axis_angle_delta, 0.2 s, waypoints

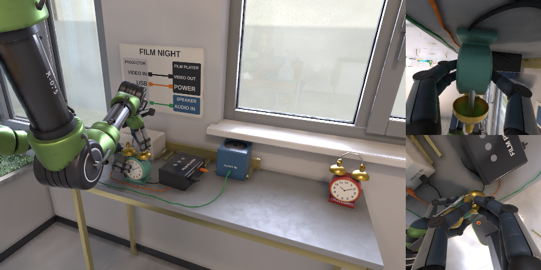R 547 12 156, 23 -9 -97, -33 -94 0, 5, tips 0 -11 145, 12 9 146, -12 13 147. L 537 64 66, 16 -90 -41, 99 17 0, 44, tips 0 31 145, 12 -30 146, -12 -30 146. Base. Camera -94 -657 578, 78 49 -38, 54 -84 2

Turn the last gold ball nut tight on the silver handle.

right position: -0.1 0.0 0.0; rotation: -0.01 -0.03 1.00 14.7; gripper: 0.9; thumb: 0.0 -0.3 0.0; index: 0.0 0.2 0.0; middle: 0.0 0.2 0.0
left position: -0.1 0.0 -0.5; rotation: 0.74 0.59 0.33 0.4; gripper: 2.9; thumb: 0.0 -2.7 -0.8; index: 0.0 2.4 -0.8; middle: 0.0 2.4 -0.8
base: 0.0 0.0 0.0
